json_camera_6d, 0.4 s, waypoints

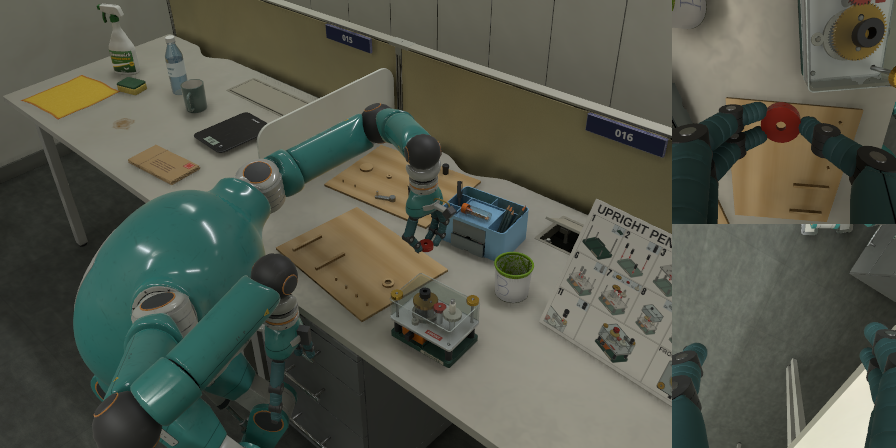R -78 269 1284, 7 80 59, 28 -58 76, 126, tips 0 -75 146, 12 74 147, -12 74 147. L 196 40 1646, 9 79 60, -78 44 -46, 25, tips 0 21 145, 12 -22 146, -12 -21 146. Base. Camera 1196, -7 -80 -59
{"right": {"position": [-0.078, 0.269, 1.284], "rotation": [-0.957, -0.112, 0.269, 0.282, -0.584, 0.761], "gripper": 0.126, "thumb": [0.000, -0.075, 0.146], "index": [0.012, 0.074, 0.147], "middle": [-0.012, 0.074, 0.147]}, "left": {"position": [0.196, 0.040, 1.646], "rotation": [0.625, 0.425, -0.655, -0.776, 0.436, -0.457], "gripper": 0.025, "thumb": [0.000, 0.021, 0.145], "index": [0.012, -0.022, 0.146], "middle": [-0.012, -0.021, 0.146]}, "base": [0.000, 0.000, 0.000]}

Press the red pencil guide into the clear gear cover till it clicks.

{"right": {"position": [-0.078, 0.269, 1.284], "rotation": [-0.957, -0.112, 0.269, 0.282, -0.585, 0.760], "gripper": 0.126, "thumb": [0.000, -0.075, 0.146], "index": [0.012, 0.074, 0.147], "middle": [-0.012, 0.074, 0.147]}, "left": {"position": [0.187, 0.104, 1.578], "rotation": [0.537, 0.465, -0.704, -0.838, 0.391, -0.381], "gripper": 0.010, "thumb": [0.000, 0.011, 0.142], "index": [0.012, -0.013, 0.143], "middle": [-0.012, -0.013, 0.145]}, "base": [0.000, 0.000, 0.000]}
